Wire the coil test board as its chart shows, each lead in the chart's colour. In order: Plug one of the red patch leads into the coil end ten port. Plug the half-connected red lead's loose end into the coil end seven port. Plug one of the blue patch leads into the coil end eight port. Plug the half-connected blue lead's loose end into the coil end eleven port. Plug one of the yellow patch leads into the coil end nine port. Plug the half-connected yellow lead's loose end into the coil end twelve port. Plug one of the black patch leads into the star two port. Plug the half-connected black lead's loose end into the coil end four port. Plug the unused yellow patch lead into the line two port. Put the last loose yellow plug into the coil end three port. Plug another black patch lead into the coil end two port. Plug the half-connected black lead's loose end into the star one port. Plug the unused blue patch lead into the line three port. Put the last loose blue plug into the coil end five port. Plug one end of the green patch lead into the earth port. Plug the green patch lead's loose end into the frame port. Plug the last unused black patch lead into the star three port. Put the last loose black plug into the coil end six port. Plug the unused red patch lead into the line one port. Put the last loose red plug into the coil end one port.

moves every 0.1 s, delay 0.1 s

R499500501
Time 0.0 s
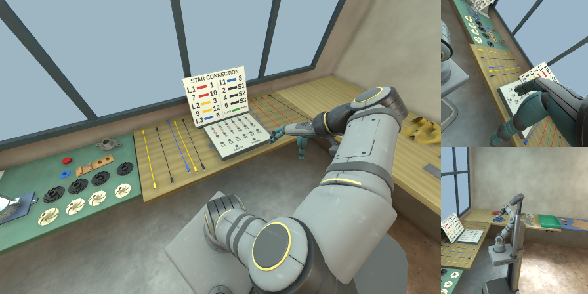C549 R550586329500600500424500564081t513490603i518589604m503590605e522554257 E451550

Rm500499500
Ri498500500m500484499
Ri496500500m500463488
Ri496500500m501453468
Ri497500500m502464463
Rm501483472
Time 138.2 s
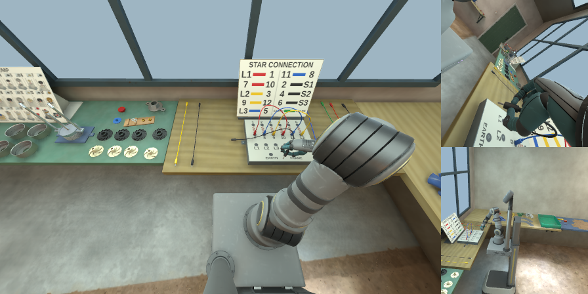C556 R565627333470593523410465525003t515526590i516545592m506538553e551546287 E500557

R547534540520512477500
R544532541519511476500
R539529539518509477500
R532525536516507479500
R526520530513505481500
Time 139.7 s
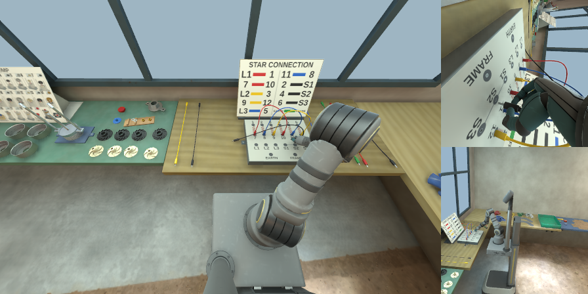C556 R595647362526572564407500537003t516526590i516545592m506538553e559555302 E500557

R499500501
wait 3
R499501500
R497502501
R497503501
R498504501
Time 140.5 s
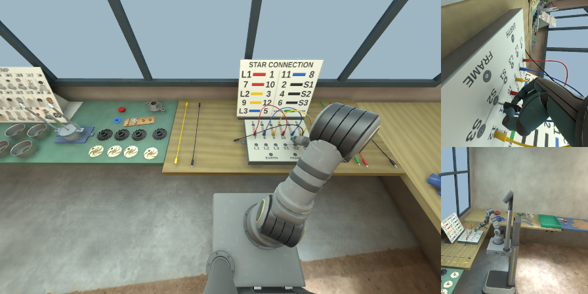C556 R594647363526572564407500537003t516526590i516545592m506538553e558555302 E500557

R499504500
R500504500
R500504500
R500504500
R500503500
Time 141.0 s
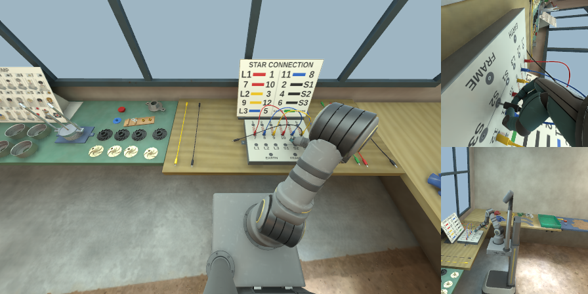C556 R594649363526572564407500537003t516526590i516545592m506538553e559555303 E500557

R500502500
hold
hold
hold
R501504500t501505497i502490494
R501508499
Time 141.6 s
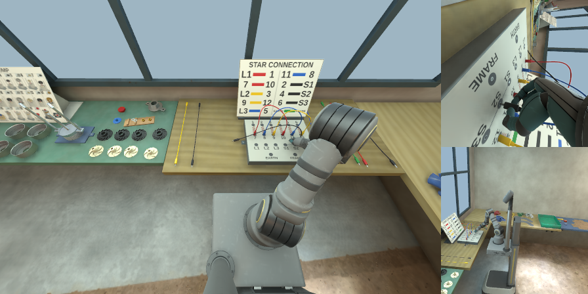C556 R594650363526572564407500537003t515526590i516545592m506538553e559556304 E500557

R500511500t501507497i503489493
R499511500t501509496i503487491
R500509499t501511495i503485490
R501507497t502513493i504484488
R503505498t502515492i504482487
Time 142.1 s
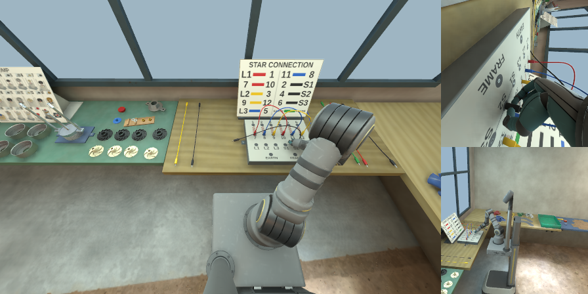C556 R594653362526572565407500537003t515526590i516545592m506538553e560557305 E500557

R504506499t503517490i505481484
R504506501
R503507502t503516491i505481485
R502508501
R501508500t502517490
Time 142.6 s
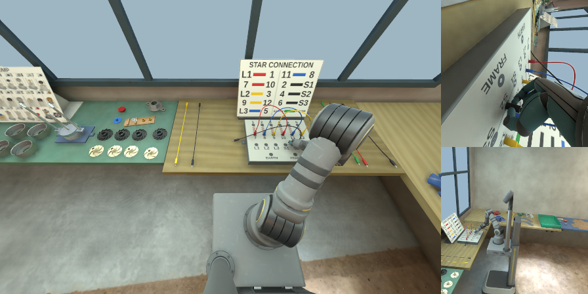C556 R594653363525572565407499537002t514527590i516546592m506538553e561558306 E500557

hold
hold
hold
R501504500
R501501500
R501499500
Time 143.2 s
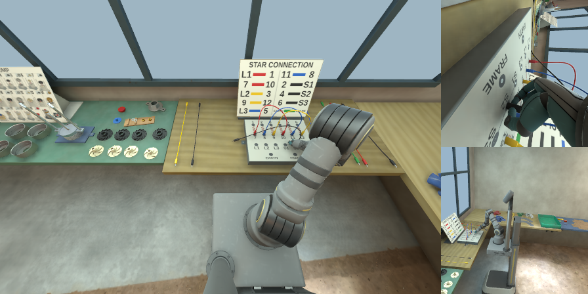C556 R594653362526572565407499537002t513527590i515546592m506538553e561558306 E500557

R501498500
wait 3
Rt501509495i502489493
R500498500t499500500i500499500
R500498499t500499500i500501500
R500498499t500498500i500501500
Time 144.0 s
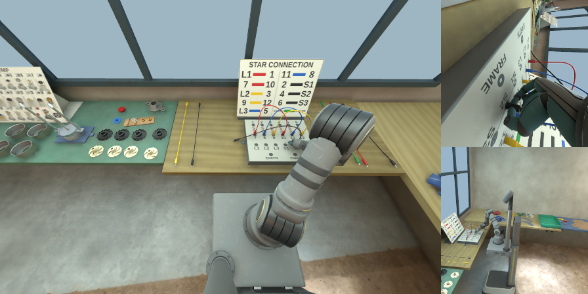C556 R594653362526572564407499537002t514527590i516546593m506538553e561557305 E500557

R500498499t500497499i500502499
R499498498t500497500i500502499
R499497497t499492500i498511498m500499504
R498495496t500495501m500500505
R497492494t501498500i499507499m500500506
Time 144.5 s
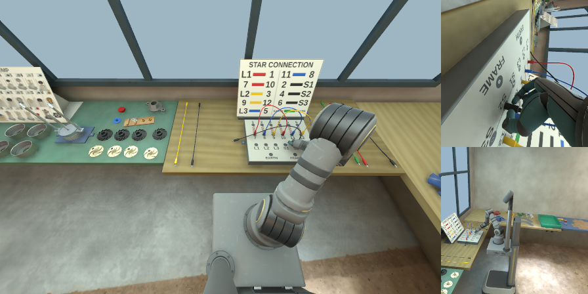C556 R594652361526572564407500537009t514522590i515551592m506537553e560557304 E500557

R495490491t501502500m500500505
R491488489498501501500m500500504
R485488488497502503500m500500503
R474490489493505506500
R464492491491508510500
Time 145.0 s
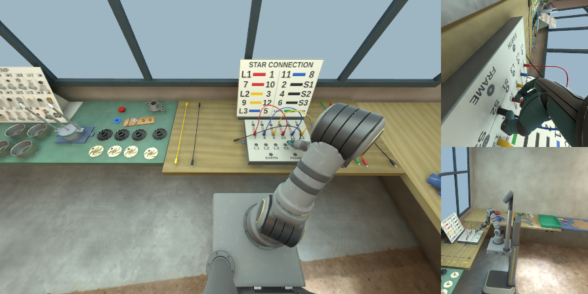C556 R591648357526573563408499538014t514521590i514558591m506537561e557552299 E500557

R454493494488512514500m500500501
R448493496487515516500
R444492501487518518500
R444491505487520518500
R446491511488523517500
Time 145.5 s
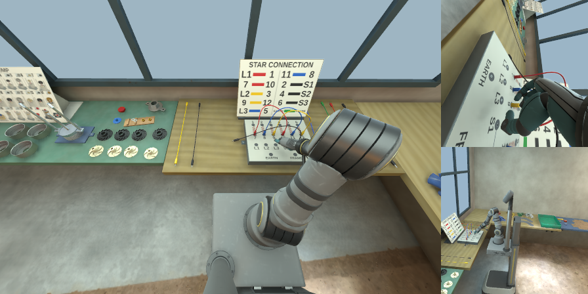C556 R571645354520587545417490556013t514521590i514558591m506537562e548545287 E500557

R448492515489524516500
R451494520490525515500
R453496523490526516500
R456499526490526516500
R458501528491526516500
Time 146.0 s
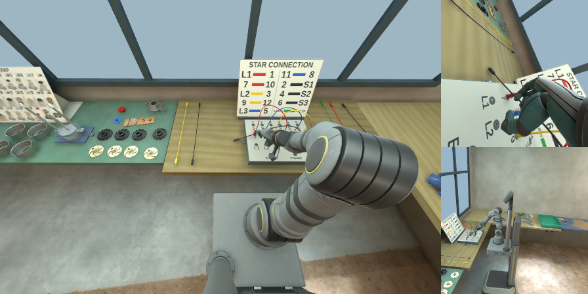C556 R548642359511597524446486583013t514521590i514558591m506537562e543543278 E500557

R461505530491526516500
R464508531492526516500
R468511532492526516500
R473512531492525514500
R480512528493522512500
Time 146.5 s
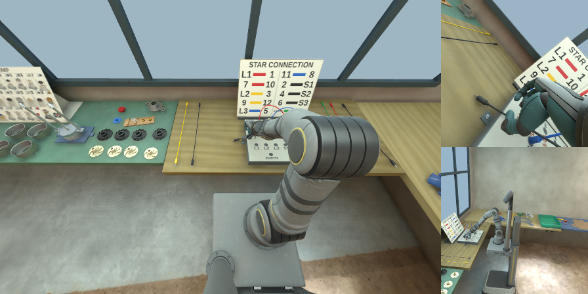C556 R531645371493599509486490599013t514521590i514558591m506537562e539545287 E500557

R486511523494518509500
R492508516496512506500
R496505510497507504500
R499501506
R500499503500502501500
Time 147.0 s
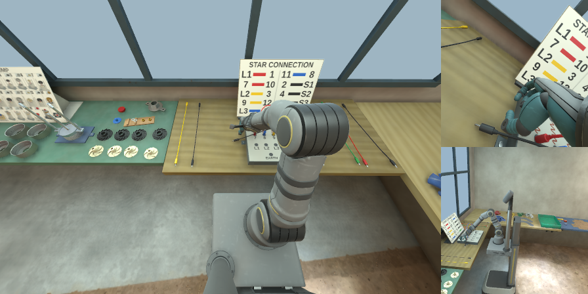C556 R523650380482598503512500599013t514521590i514558591m506537562e538549297 E500557

hold
hold
R501500500
hold
hold
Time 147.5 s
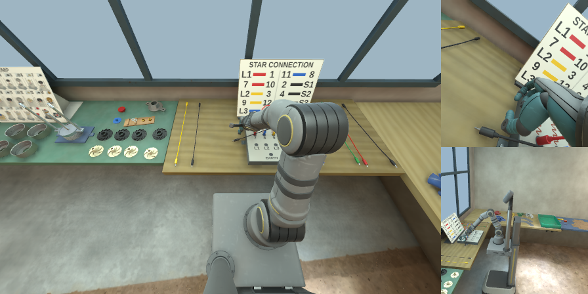C556 R523650381481598503514500599013t514521590i514558591m506537562e538549298 E500557

hold
R501502496500498502500t500497500i500502500
R500505491500496504500e499500499
R500510483500492506500e496500498
R499514478500490508500e496500500
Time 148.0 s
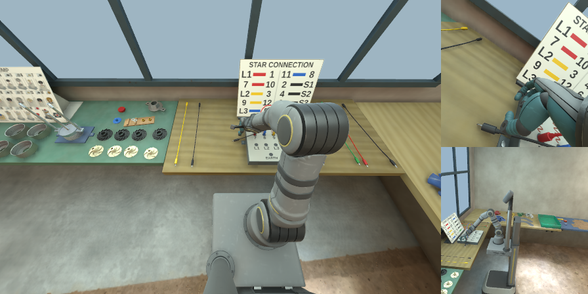C556 R523651379478598502511500599017t514519590i514560591m506537562e538549297 E500557

R499517478500490509500
R499517483501493507500
R499515490501496504500
R499511495500498502500
hold
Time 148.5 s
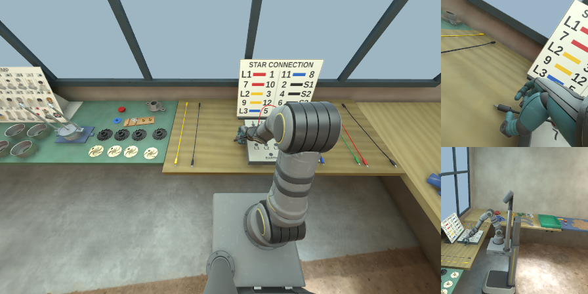C556 R522657371469595500499500600017t514519590i514560591m506537562e537550299 E500557

hold
hold
hold
R497508505500500498500t500505500i500495500
R495515508500500497500
R495517507i500495500
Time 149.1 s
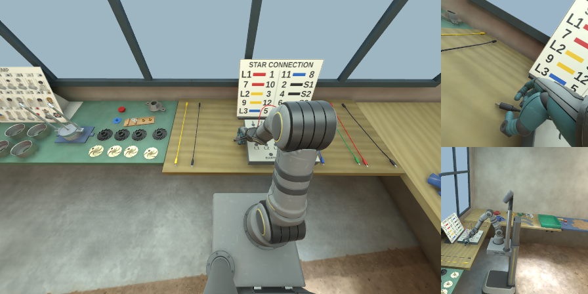C556 R522660372469595500499500600014t514520590i514558591m506537562e537551301 E500557

R498512504i500495500
Rt500501500i500495500
Rt500497500i501495500
Ri501495500
Rt500497500i501495500
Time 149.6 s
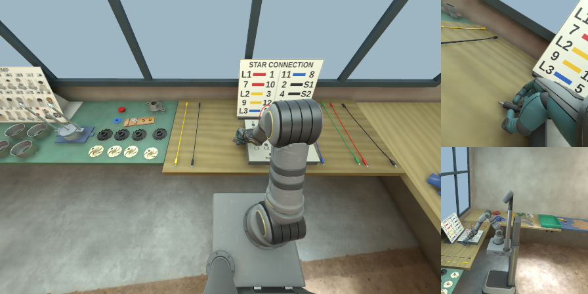C556 R521664373471596500499500600009t514522590i515551592m506537562e534553305 E500557

Ri501495500
Ri500495500
Ri500495499
Rt500503500i500498499
Rt500502500i500498500
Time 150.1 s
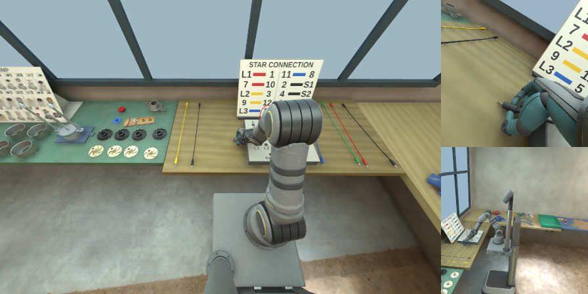C556 R521664373471596500499500600008t514520590i516544591m506537562e534553305 E500557

Rt500501500i500499500
Rt500504498i501494497m500500498
Rt501508497i502491494m500500497
R500497500t501510496i502490493
R500493500t501510496i502489493m500500497
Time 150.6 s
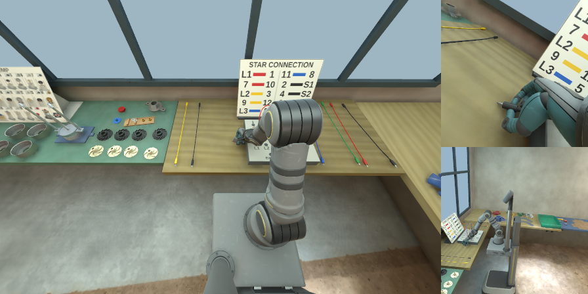C556 R521664373471596500499500600003t515524590i516543591m506537560e534553305 E500557

R501490500t500507497i502491495
R501489500m500500497
Rt500507497i502490494
Rt500508496m500500497
Rt500506497i502491495
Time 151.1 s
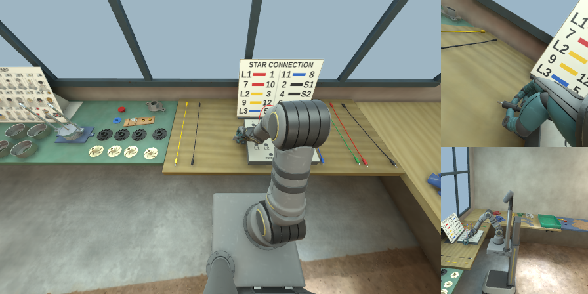C556 R521660373471596500499500600003t515525591i516543592m506538557e536552303 E500557

R501499501t500505497i502492495
Rm500500498
Rm500500498
Rt500506497i502491495m500500498
R501496502500501499500i502491494m500500498
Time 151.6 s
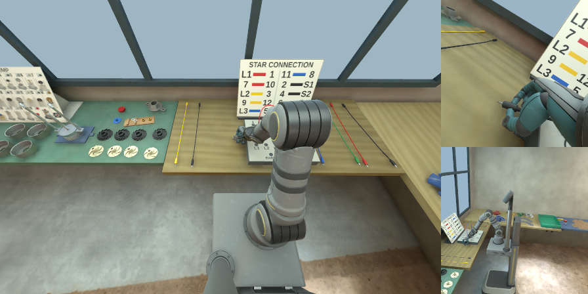C556 R521660373471596500499500600003t515525591i516543592m506538555e536552302 E500557

R503492505500503497500i502490494
R507484512501505493500
R511478519501507489500
R519473528500510484500
R526470535499513480500
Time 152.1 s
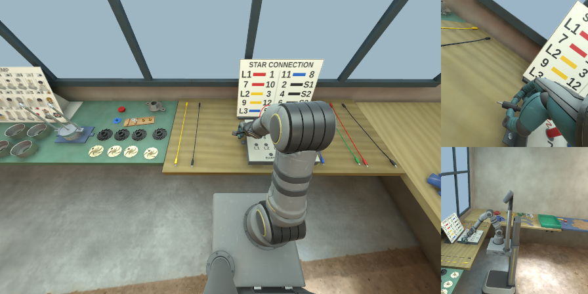C556 R524654378480598502505499600003t515525591i516543593m506538553e536550300 E500557

R536472540498515477500
R543476541496517476500t501507496e505510518
R550482537494519475500
R553486531493522475500t500509495i502488492
R555489521491523476500t500510495i502487491
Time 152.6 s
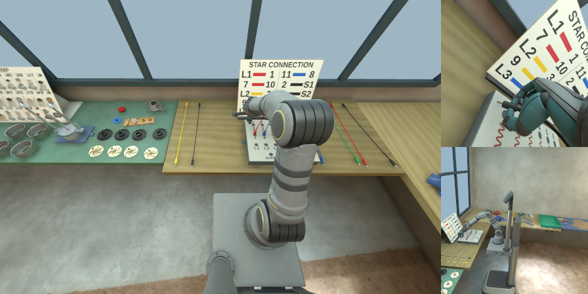C556 R541644394514599497529498596003t515525591i516543593m506538553e538553304 E500557

R555492513490525477500t501511494i503486490
R556496504488526478500t501513493i503485489
R556501498487526479500t501514493i503484488
R555507493486524482500
R551511491485522484500
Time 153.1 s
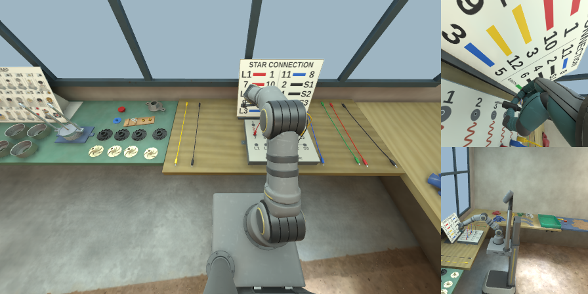C556 R566642397540587471562498579002t515525591i516543592m506538553e536564317 E500557

R542513490486518488500
R532513491488513491500t501512494i503486490
R521510493492508495500t501511495i503487491
R513507495495505497500t501507497i502490494m500500499
Rt500506497
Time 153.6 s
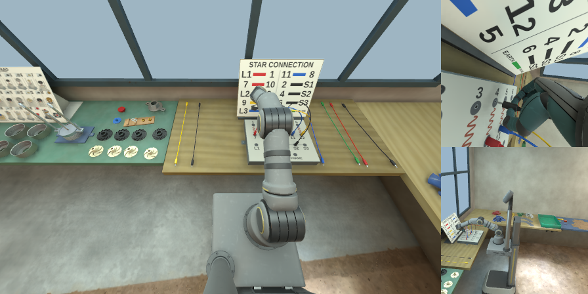C556 R582646393543573447578500563003t515525591i516543592m506538553e538578327 E500557

R502501499499501499500
hold
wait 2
R502500501
R503500501
R503501501
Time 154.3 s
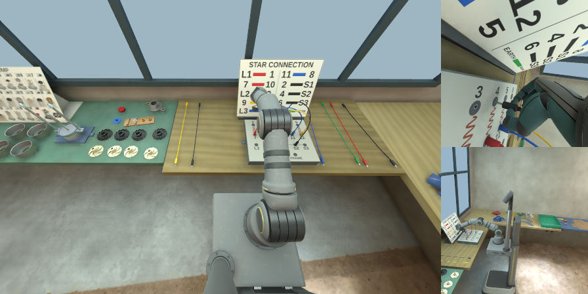C556 R583647393543572445579500562003t515525591i516543593m506538552e538580328 E500557

R502502500
R501503500
R501503500
R501504500
R501504500
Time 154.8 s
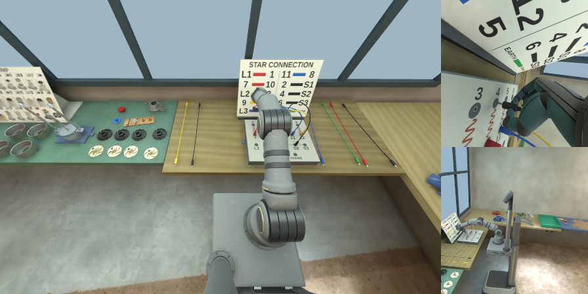C556 R583648393543572445579500562003t515525591i516543593m506538552e539581329 E500557

R500503500
R500502500
hold
hold
hold
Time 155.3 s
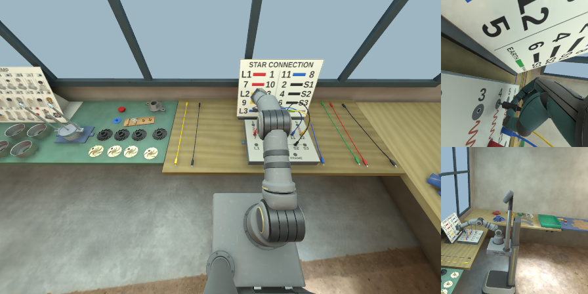C556 R583649393543572445579500562003t515525591i516543593m506538552e539582329 E500557

R499503500t501509495i503488491m500500501
R498505500t501510495i503487491
R498507500
R499507500t501512494i503485490
R500508501t502514493i504484488
R500509501t502516491i504482486
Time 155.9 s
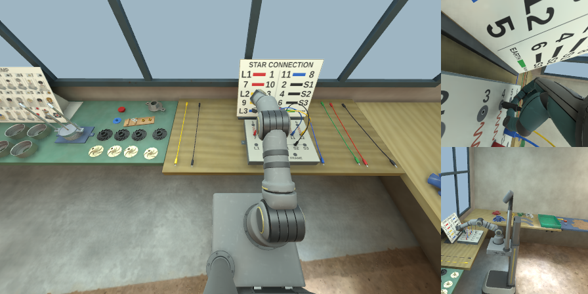C556 R583651393543572446579499562003t514525591i516543593m506538552e538583330 E500557

R499509501t503518490i505481484
R496508501t503519489i505480482
R495506500t503520488i505479481
R496506498t504520488
R498507498
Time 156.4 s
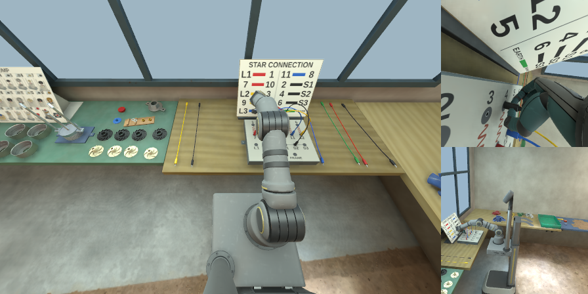C556 R583652394543572446579499562002t513527590i516544593m506538553e538584330 E500557

R499508498
R499508499
R498509501
hold
hold
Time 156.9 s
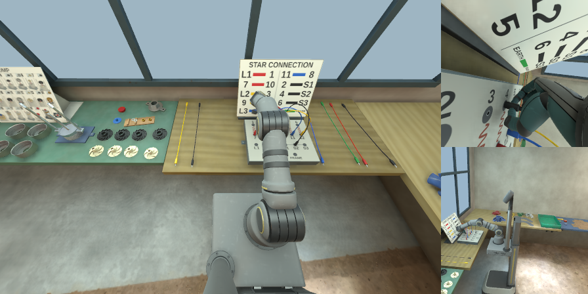C556 R583653393543572446579499562001t513527590i516544593m506538553e538584331 E500557

hold
R498505501
R498501501
R498500501
R498499501
R498499501
hold
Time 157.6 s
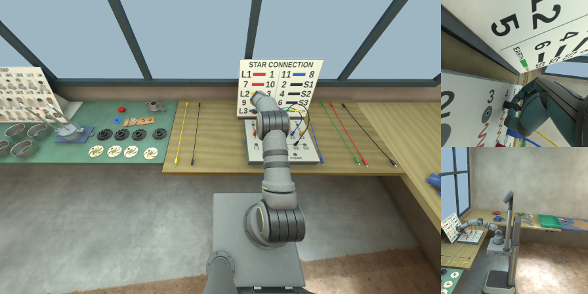C556 R583652393543572446579499562001t514527590i516544593m506538553e538583330 E500557

hold
R497499501t503517490i505481483
Rt502509496i502493492m500499504
R497499502t501499499i499508498m499500506
R497498502t500494501i498513499m499499508
R498498503t500493501i498513499m499499507
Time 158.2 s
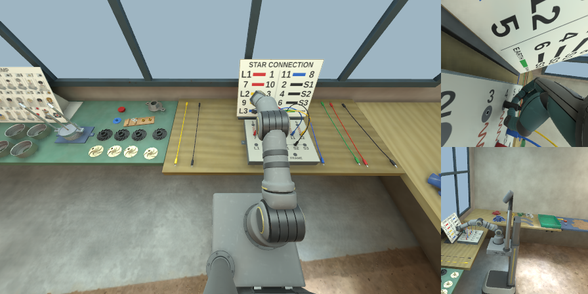C556 R583652393543572445579500562003t514527590i515547592m506537555e538583330 E500557

R500497502t500495500i499509500m500500506
R499497502i500503500
R498495503i500499500m500500501
R496492505t500501500
R493489508i500499500
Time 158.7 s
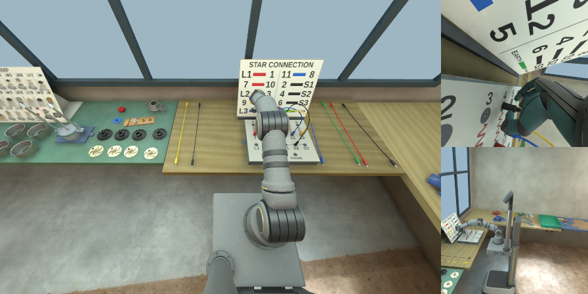C556 R582651394543572445579500562015t514521590i514559591m505537563e538584330 E500557

R487487511502497501500m500500499
R479487514503494501500
R468489514506489503500
R457493514509484504500e487475488
R448497513512477505500
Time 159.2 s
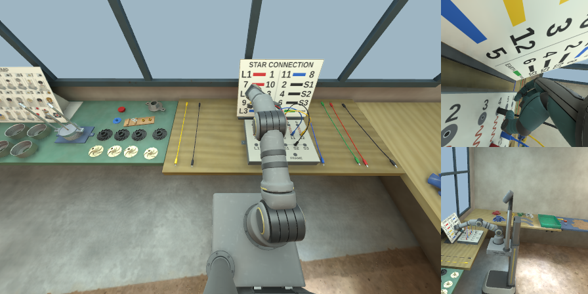C556 R575646399545574451575499567013t514522590i514558591m505537562e535583329 E500557

R441500511513473507500
R438502508512470508500
R436503505511468510500
R437504502509467511500
R437504499508467512500
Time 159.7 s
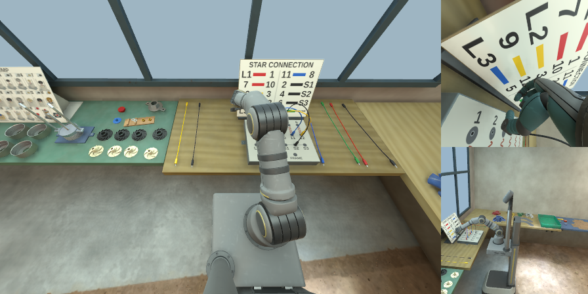C556 R550646404550585484543491590013t514522590i514558591m505537562e529568320 E500557

R437506496505467513500
R437507494503467514500
R436508492501468516500
R436508490499468517500
R435509488497469518500e505496497
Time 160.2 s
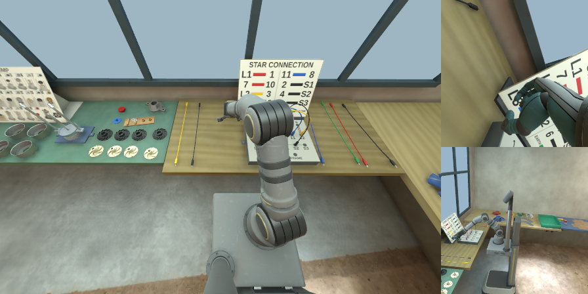C556 R521649404533594513497488599013t514522590i514558591m505537562e526560311 E500557

R437510486494469518500e510501503
R441511484492472518500e528506513
R444510484492474517500e548516523
R446508484491475518500e566530532
R445505483490474518500
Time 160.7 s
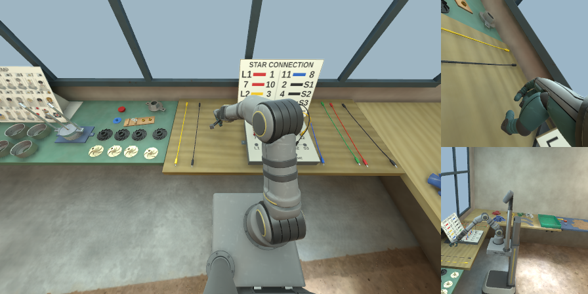C556 R493655396502599511457491590013t514522590i514558591m505537562e533561314 E500557

R445502480488473519500
R445500478486473519500
R448499475485473519500
R450501472483472517500
R453502467482471515500
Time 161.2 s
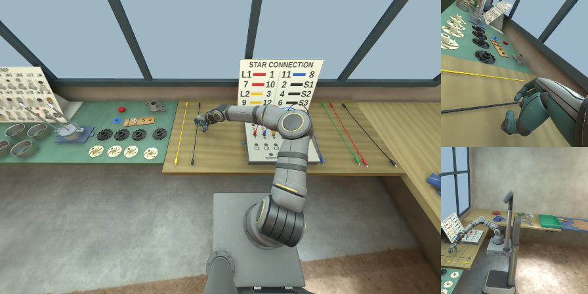C556 R467657385477597488427491568013t514522590i514558591m505537562e556587329 E500557

R455503464481470513500
R458502460480471510500
R462501457480471506500
R467500456481472503500
R473499456483473500500
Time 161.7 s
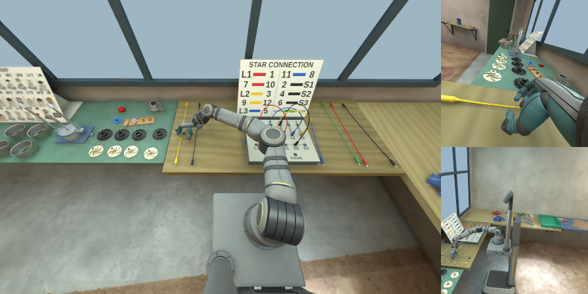C556 R448657368475583450406492534013t514522590i514558591m505537562e544611334 E500557

R479498460486477498500
R486498466489482496500
R491498475492487496500
R496498484495492497500
R498499491
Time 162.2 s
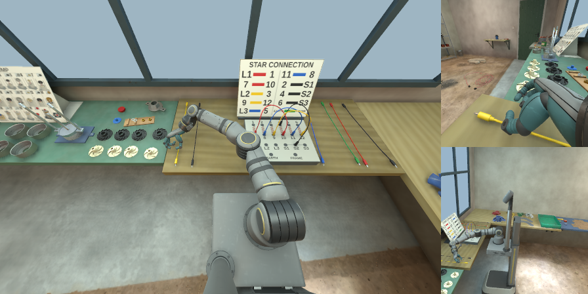C556 R440656351497571430400498503013t514522590i514558591m505537562e524615332 E500557

R500499496499498499500
R501499499
hold
hold
hold
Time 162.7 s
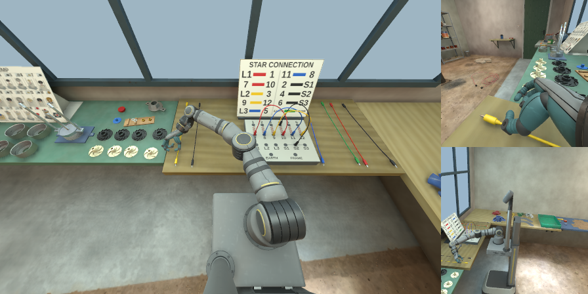C556 R439656348501569428400500499013t514522590i514558591m505537562e521615331 E500557

hold
hold
hold
R502499500
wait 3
R503500497t500497500i500502500
R505502494
R510505489500499500500e520506504
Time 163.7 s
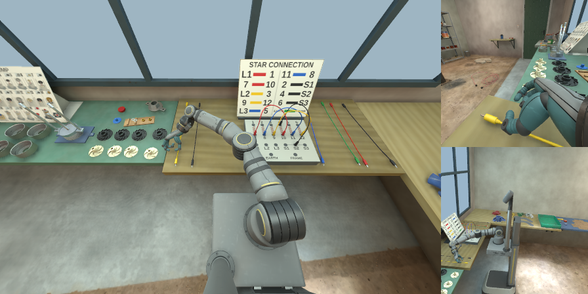C556 R440656348501569428400500498013t514521590i514558591m505537562e522615332 E500557

R513508485500498500500t500499500
R513510484
R510511486499498500500
R506509491
R503507494
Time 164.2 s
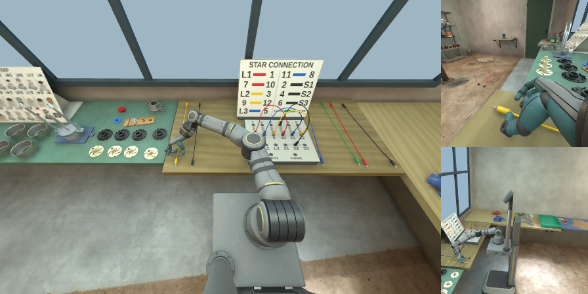C556 R444660343503569428400500497017t514519590i514560591m505537562e531617333 E500557

hold
hold
R501500500
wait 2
R497505493t500505500i500495500
R493511487501500501500
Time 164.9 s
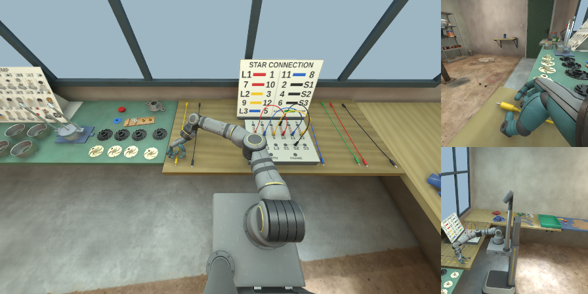C556 R445662341503569427400500496017t514519590i514560591m505537562e532618333 E500557

R494512487i500495500
R497509493i501495500
R500505499500500500500i501495500
Rt500497500i501495500
Ri500495500
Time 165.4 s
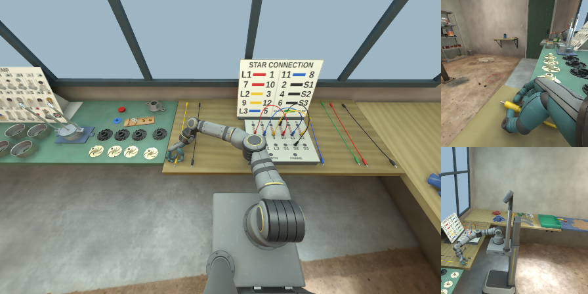C556 R442665338503569428400500496008t515524590i515553592m505536562e532620333 E500557

Ri500495500
hold
Ri500496501
Ri500496501
Ri500496501
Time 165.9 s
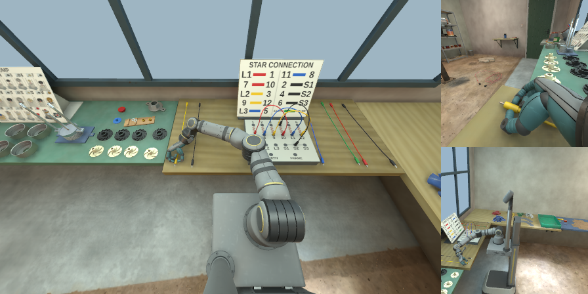C556 R442665338503569428400500496007t515522590i516547591m505536562e531620333 E500557

Rt499501500i500499499
Rt500506499i501496497m500500499
Rt500510497i502492495m500500497
R501501499t500510497i502491495
R501498500t499510496i502490495m500500497
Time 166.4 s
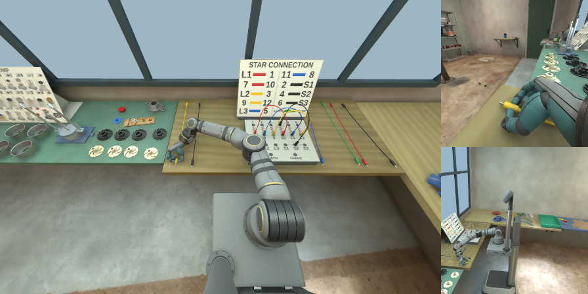C556 R442666338503569428400500496004t516524590i516544590m505537561e531620333 E500557

R501495500m500500497
R501491499
R501489499t500507496i502491494m500500497
R501491500t500504497i502492495
Rm500500498
